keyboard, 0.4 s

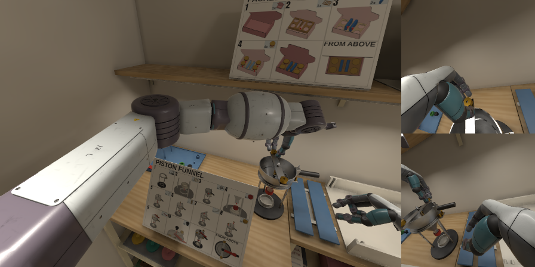R 492 521 330, -68 65 34, 46 0 89, 10, tips 21 37 153, 23 80 154, 8 54 93. L 333 429 557, 0 100 2, 11 2 -99, 27, tips 21 -34 153, 30 -82 155, 6 -82 154. Base. Camera 696, 0 52 85, 100 0 0

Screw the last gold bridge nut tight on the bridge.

L> a1 w2 k1 x7 thumb 0 -5 0 index 0 5 0 middle 0 5 0
